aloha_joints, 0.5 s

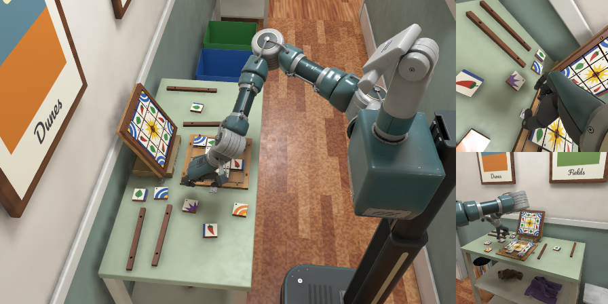R joints 98 39 -118 115 52 -66 86, 514 -86 56, -10 -9 -99, 99 3 -10, 31, tips 16 15 108, 16 79 108, 6 43 74, -10 40 66, -21 39 59. Torso joints 709. Base. Camera 357 698 1105, 7 -67 -74, -100 -9 0
[1.712, 0.677, -2.053, 2.008, 0.902, -1.152, 1.496, 0.33, 0.016, 0.015, 0.108, 0.016, 0.079, 0.108, 0.006, 0.043, 0.074, -0.010, 0.040, 0.066, -0.021, 0.039, 0.059, 0.709, 0.000, 0.000, 0.000]

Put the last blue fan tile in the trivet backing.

[1.683, 0.442, -2.077, 1.629, 0.920, -1.112, 1.304, 0.32, 0.016, 0.015, 0.108, 0.016, 0.079, 0.108, 0.006, 0.043, 0.074, -0.010, 0.040, 0.065, -0.021, 0.040, 0.058, 0.706, 0.000, 0.000, 0.000]
